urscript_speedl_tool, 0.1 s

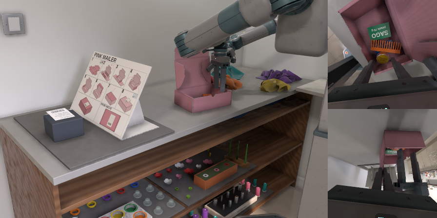R 241 384 1644, -66 48 -57, 55 -20 -81, 6. L 292 457 1540, 4 100 -7, -25 7 97, 66. Base. Camera 1381, 1 35 94, 100 -2 0

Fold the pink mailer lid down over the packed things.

speedl(in_tool([0.000, 0.000, 0.000, 0.00, 0.00, 0.00]), a=5) # right
rq_move(255) # right
speedl(in_tool([0.000, -0.002, 0.114, 0.00, 0.00, 0.00]), a=5) # left
rq_move(123) # left
set_base([0.000, 0.000, 0.00])
